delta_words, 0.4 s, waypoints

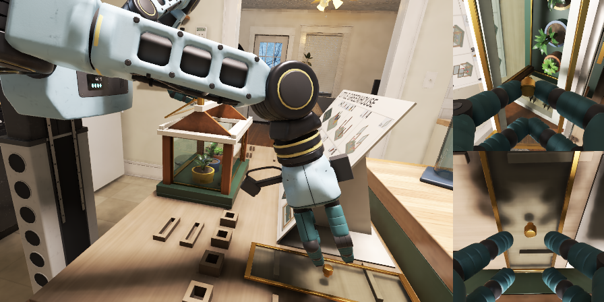R 159 217 282, 41 91 -10, 24 0 97, 25, tips 19 -20 131, 19 21 131, -19 21 131, -19 -21 131. L -78 59 642, 60 79 12, -80 57 19, 6, tips 19 11 130, 19 -12 131, -19 -5 130, -19 5 130. Base. Camera 295, 2 30 95, 100 -7 0

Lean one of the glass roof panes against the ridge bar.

R right 0 close 1i500500500m500501500r500499500 L down 3 away 2 cw 1 tipright 1 close 6t500476486i500537474m500531475r500468475 B500500500
